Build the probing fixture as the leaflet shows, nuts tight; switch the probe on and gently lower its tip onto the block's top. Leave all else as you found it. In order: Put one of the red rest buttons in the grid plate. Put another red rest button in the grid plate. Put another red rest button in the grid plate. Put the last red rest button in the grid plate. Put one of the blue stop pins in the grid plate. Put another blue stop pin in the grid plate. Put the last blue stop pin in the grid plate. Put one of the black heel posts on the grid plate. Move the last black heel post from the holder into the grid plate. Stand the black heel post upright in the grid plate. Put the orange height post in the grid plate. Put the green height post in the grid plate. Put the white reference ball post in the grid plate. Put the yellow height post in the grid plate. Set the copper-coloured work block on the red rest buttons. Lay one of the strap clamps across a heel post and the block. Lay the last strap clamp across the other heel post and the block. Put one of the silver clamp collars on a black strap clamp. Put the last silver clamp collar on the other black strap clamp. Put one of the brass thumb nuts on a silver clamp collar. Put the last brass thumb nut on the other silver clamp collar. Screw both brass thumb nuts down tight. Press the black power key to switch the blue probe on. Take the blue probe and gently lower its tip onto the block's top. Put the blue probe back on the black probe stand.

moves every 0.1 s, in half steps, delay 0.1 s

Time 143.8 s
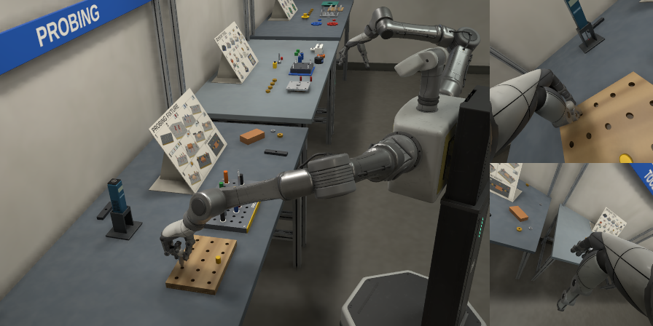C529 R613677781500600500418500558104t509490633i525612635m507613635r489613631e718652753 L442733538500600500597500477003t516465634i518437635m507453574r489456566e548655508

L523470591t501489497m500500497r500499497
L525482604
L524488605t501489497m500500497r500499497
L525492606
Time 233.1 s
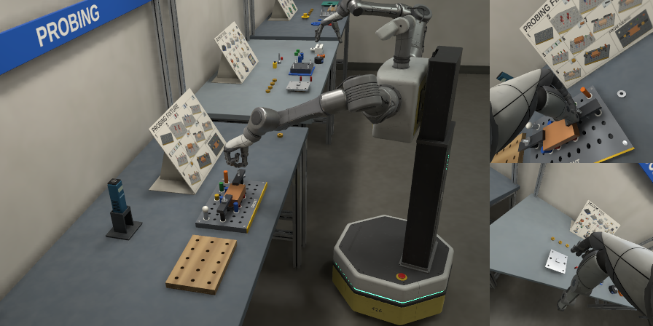C529 R599678883500600500411500546104t509490633i525612635m507613635r489613631e708652869 L483724644500600500597500478000t519454622i519443624m507453571r489455563e584643604

Lm500499497
Lr500499499
Lm500499499r500499499
L503500508t500495498i501505497r500499500
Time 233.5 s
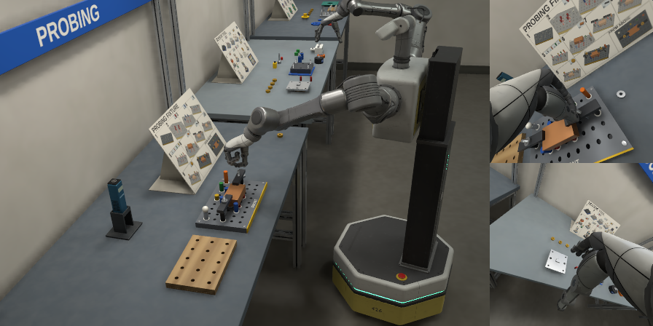C529 R599678883500600500411500546104t509490633i525612635m507613635r489613631e708652869 L483724644500600500597500478000t519454622i519442624m507452568r489454561e584643604

L504504525t499501499i500500499m500500502r500501504
L507512546t499503500i500498500m499501508r500500507
L509524568t499508500i499494500m499501507r500502510
L510536579t499504500i499497500r500502507
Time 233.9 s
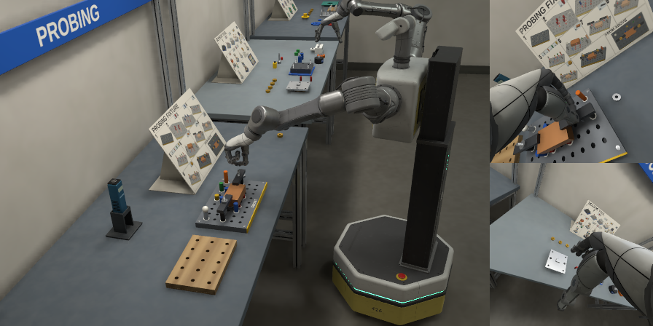C529 R600677883500600500411500546104t509490633i525612635m507613635r489613631e708652869 L484726651500600500597500478000t519456622i519441624m507453573r489454566e581646604

L508548586t499506500i499496500m500500502
L508554577t499507500i499494500m500500502
L507560563t499509500i499491500m500500502
L506558541t499510500i499490500m500500502
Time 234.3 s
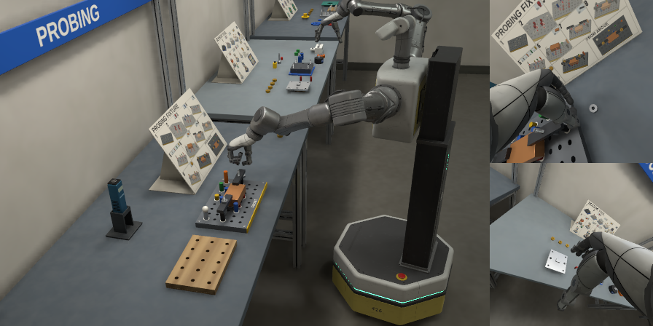C529 R599678883500600500411500546104t509490633i525612635m507613635r489613631e708652869 L486737669500600500597500478005t517464622i518434623m507453576r489457571e570659604

L504548517m500500502
L503530503m500500502
L503512500m500500502
hold
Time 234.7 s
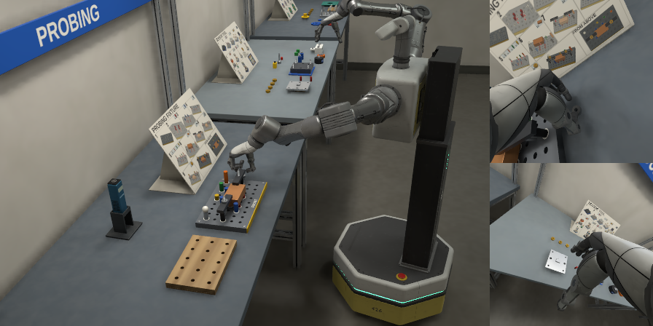C529 R599677883500600500411500546104t509490633i525612635m507613635r489613631e708652869 L486746673500600500597500478017t516472622i518426624m507453579r489457571e566664604

Lm500500501
hold
hold
L501506499
L501516499
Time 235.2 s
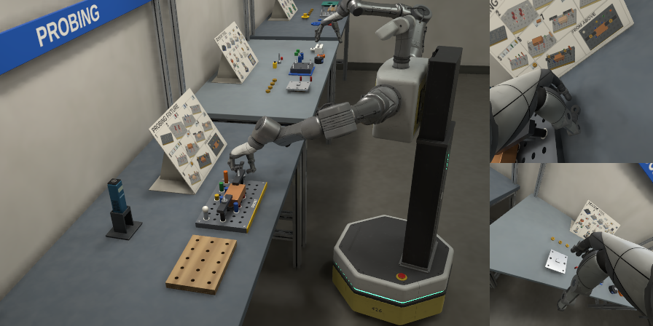C529 R600678883500600500411500546104t509490633i525612635m507613635r489613631e708652869 L486747673500600500597500478017t516473622i518426624m507453580r489457571e566664604

L501520499
L501518499
L501512501
L501508501
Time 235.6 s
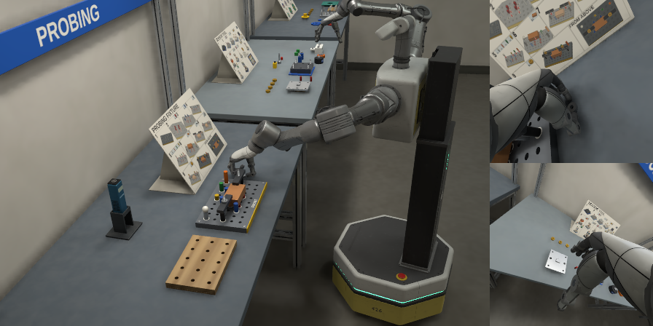C529 R599677883500600500411500546104t509490633i525612635m507613635r489613631e708652869 L486751673500600500597500478017t516473622i518426623m507453580r489457571e565667604

hold
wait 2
Lt500497500i500502501
Lt500496501i500504501
hold
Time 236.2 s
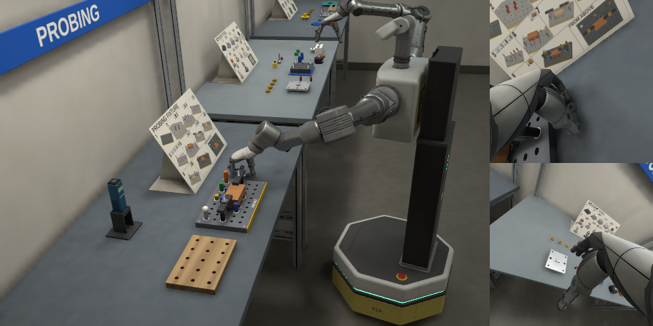C529 R600678883500600500411500546104t509490633i525612635m507613635r489613631e708652869 L486751673499600500597501478016t516472622i518427623m507453580r489457571e565667604

Lt501496500i501504500
Lt501495500i501504500
Lt501495500i501504501
Lt501495500i500504501
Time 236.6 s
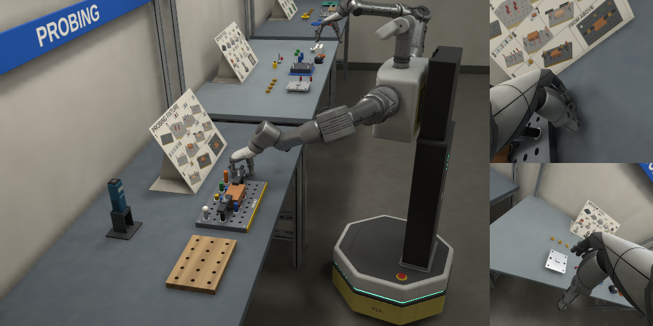C529 R600678883500600500411500546104t509490633i525612635m507613635r489613631e708652869 L486751673499600500597501478009t517467622i518431623m507453580r489457571e565667604

Lt500499500i499500500
Lt500497499i500502499m500500499r500500499
Lt500495498i500505498m500500496r500500497
Lt500495498
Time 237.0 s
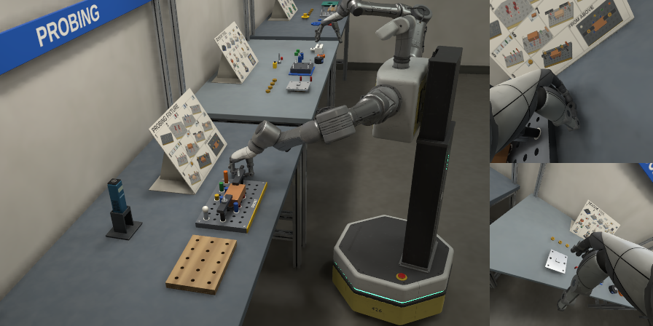C529 R600678883500600500411500546104t509490633i525612635m507613635r489613631e708652869 L486751673499600500597501478007t517465622i518431623m507453579r489457571e565667604

L503502497t500495499i501505499m500500497r500500497
L503496497t500495499m500500497r500500497
L504490498
L503484500t500495499i501505499m500500497r500500497
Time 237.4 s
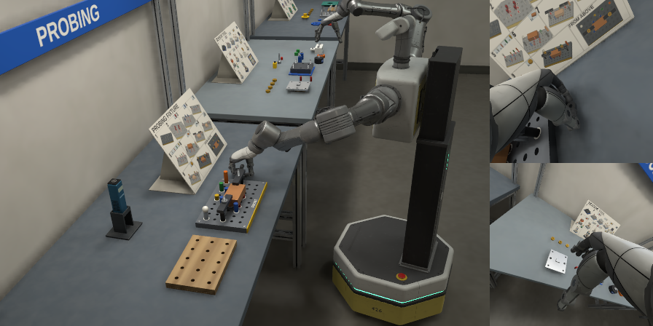C529 R599678883500600500411500546104t509490633i525612635m507613635r489613631e708652869 L486751673500600500597500478006t517465622i518432623m507453575r489457566e565666604

L503480500t500495498i501506498m500500497r500499497
L501478499
L500482500t500494498m500500497r500499497
hold
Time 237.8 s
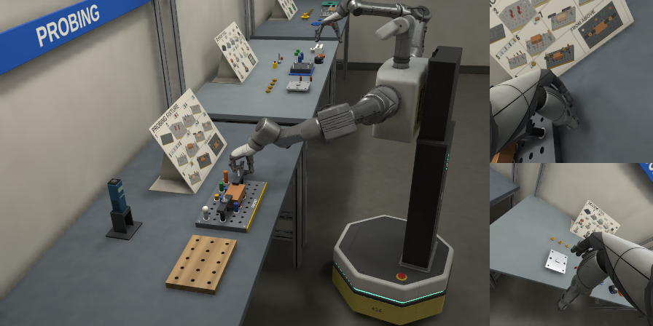C529 R599677883500600500411500546104t509490633i525612635m507613635r489613631e708652869 L486747673500600500597500478006t517465622i519432623m507453571r489456563e566664604

Lt500494499m500499497r500499498
hold
hold
L503480494t500494498m500499499r500499499
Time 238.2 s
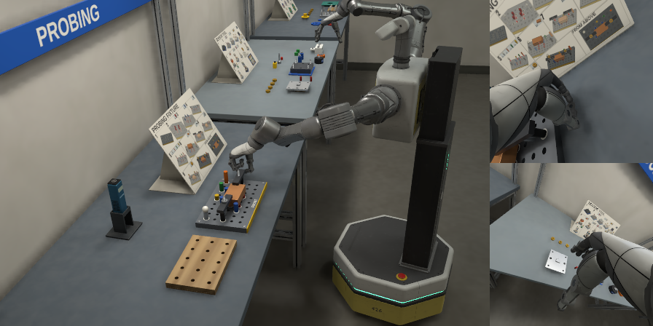C529 R599678883500600500411500546104t509490633i525612635m507613635r489613631e708652869 L486747673500600500597500478006t517465622i519432623m507452568r489455561e566664604

L502460489
L500442473
L498430452
L497430429
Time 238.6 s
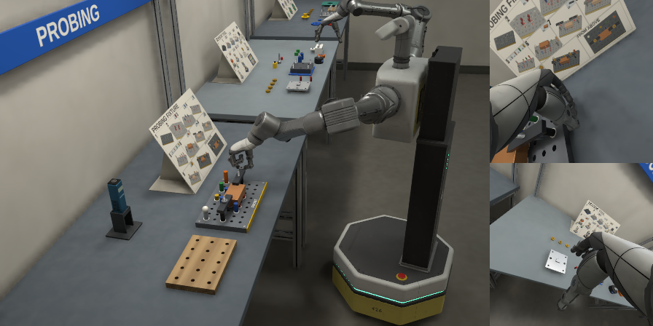C529 R599678883500600500411500546104t509490633i525612635m507613635r489613631e708652869 L486737668500600500597500478007t517464622i519432623m507451568r489454560e573655604

L496436415
L494448411e545456501
L495460417
L496482439
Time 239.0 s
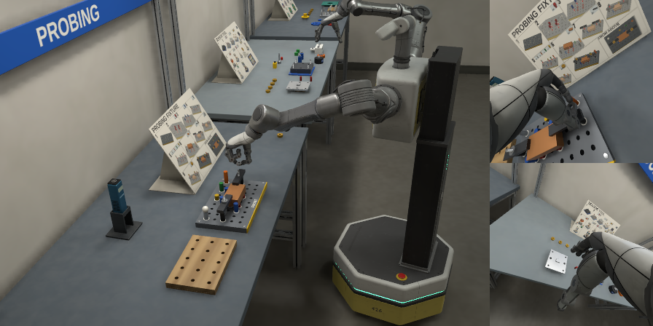C529 R600677883500600500411500546104t509490633i525612635m507613635r489613631e708652869 L484725650500600501597501478007t517464622i519432623m507451568r489454560e583644604

L500500465
L499504486
L501500496
hold
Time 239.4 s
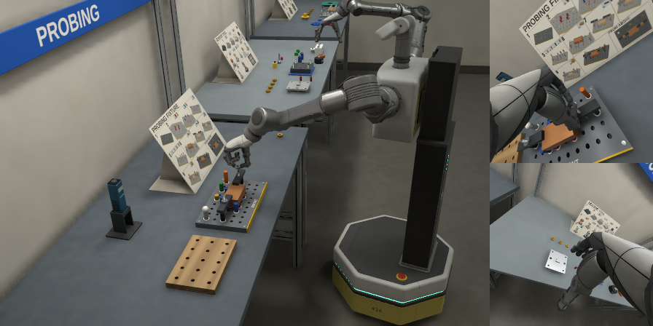C529 R599678883500600500411500546104t509490633i525612635m507613635r489613631e708652869 L483724644500600501597500478007t517464622i519432623m507451568r489454560e585643604

hold
hold
L503500500
L504502501
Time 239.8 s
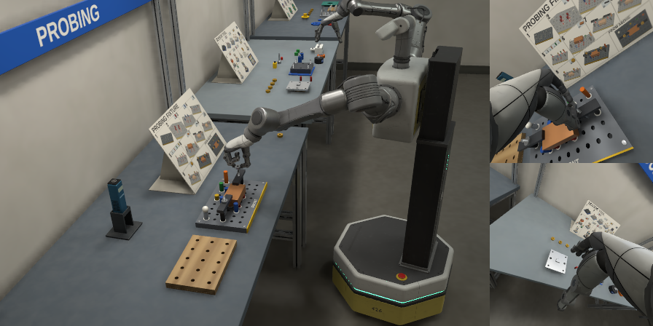C529 R599677883500600500411500546104t509490633i525612635m507613635r489613631e708652869 L484724644500600500597500478007t517464622i519432623m507451568r489454560e585643604

L504502501
L503502500
L503504500
L503508500
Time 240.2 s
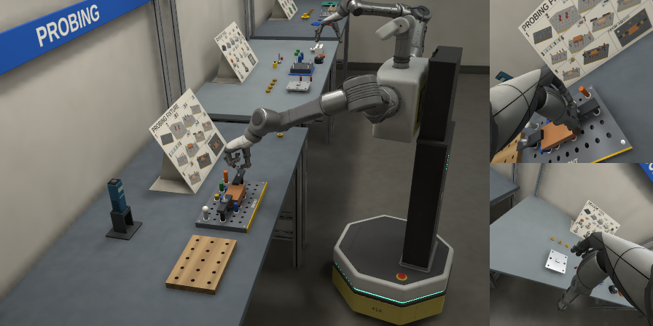C529 R599678883500600500411500546104t509490633i525612635m507613635r489613631e708652869 L484725644500600500597500478007t517464622i519432623m507451568r489454560e584643604

L503512500
L503514500
L501516499
L501518499t500494498
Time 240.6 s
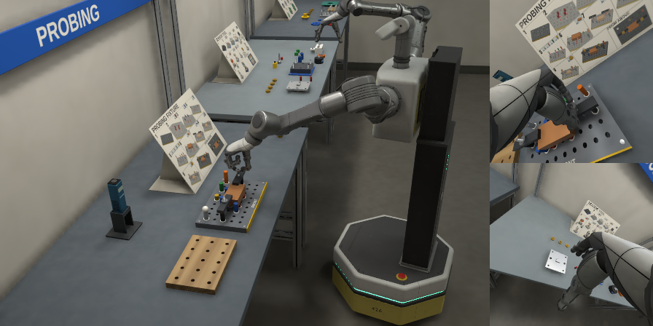C529 R599677883500600500411500546104t509490633i525612635m507613635r489613631e708652869 L484729644500600500597500478007t517464622i519432623m507451568r489454560e583644604

L503518500t500494498
L503514500t500494498
L503510500t500494498
L503506500t500496499i501504499
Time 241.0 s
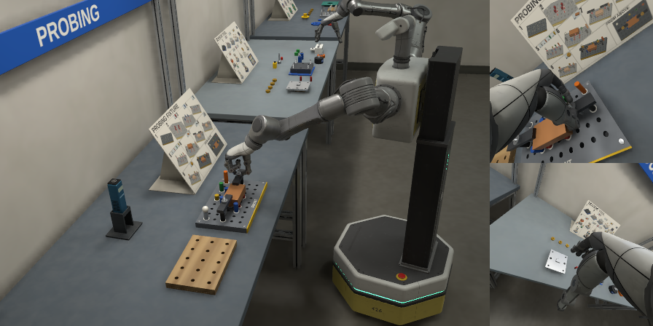C529 R599677883500600500411500546104t509490633i525612635m507613635r489613631e708652869 L484732644500600500597500478007t517464622i519432623m507451568r489454560e582645604

Lt500499500i500502500
Lt500501500i500499500
hold
Lt500501500
Lt500501500i500499500
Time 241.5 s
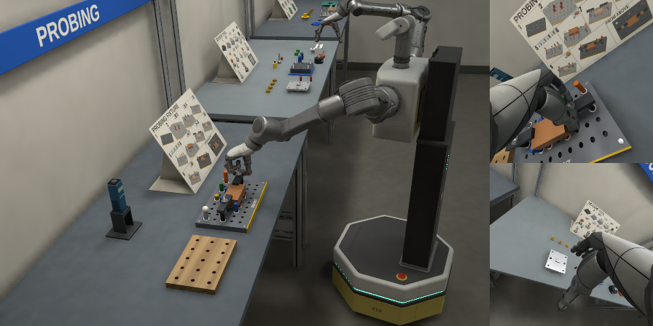C529 R599678883500600500411500546104t509490633i525612635m507613635r489613631e708652869 L484733644500600500597500478009t517466622i519431623m507451568r489454560e582645604

Lt500503500i500497500
Li499496500
Lt499503500i499498500m500500501r500501501
L500498500m500501506r500502505
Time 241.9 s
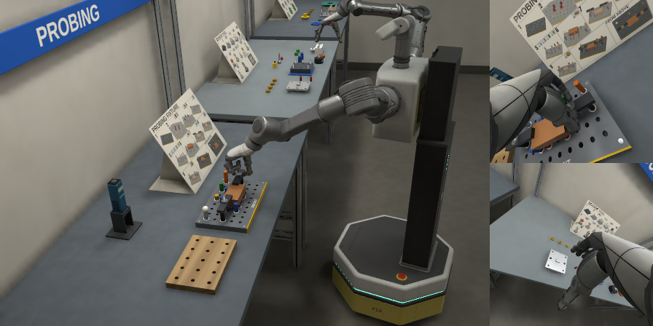C529 R599678883500600500411500546104t509490633i525612635m507613635r489613631e708652869 L484733644500600500597500478013t517469622i518427623m507451568r489454560e582645604

Lt500502500i500501500m500502508r500503507
Lm500502508r500502507
Lm500500506r500501506
L499492499m500500504r500500504
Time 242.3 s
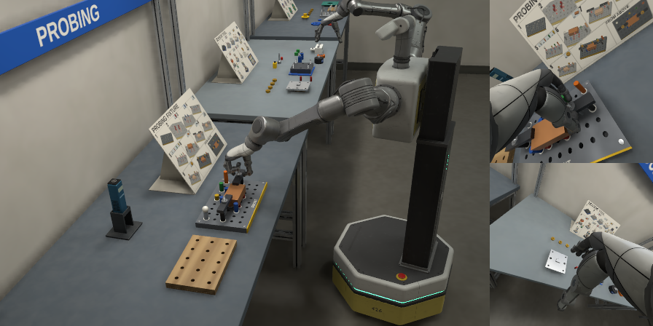C529 R599677883500600500411500546104t509490633i525612635m507613635r489613631e708652869 L484733644500600500597500478014t516470622i518428623m507453577r489457568e582645604

L494488500m500500503
L493490502
L493494502r500500501
hold
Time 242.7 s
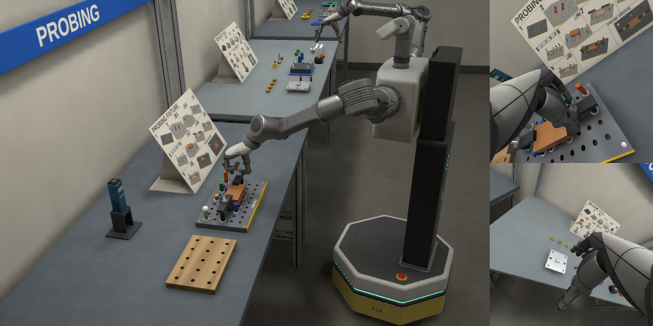C529 R599678883500600500411500546104t509490633i525612635m507613635r489613631e708652869 L482731644500600500597500478014t516471622i518428623m507453580r489457571e581646604

hold
L510498498
L517500496
L517498496
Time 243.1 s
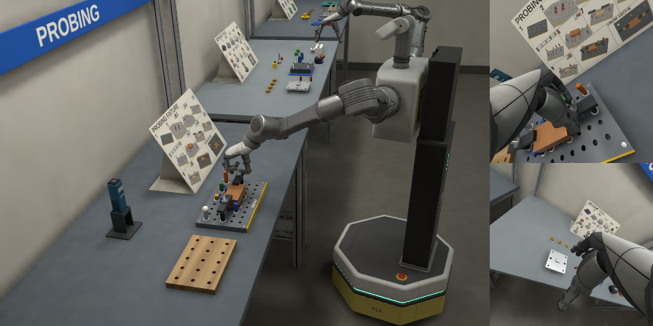C529 R599678883500600500411500546104t509490633i525612635m507613635r489613631e708652869 L484732644500600500597500478014t516471622i518428623m507453580r489457571e582645604

L514498496
hold
L503498500t500502500i500498500
L496496502i500497500
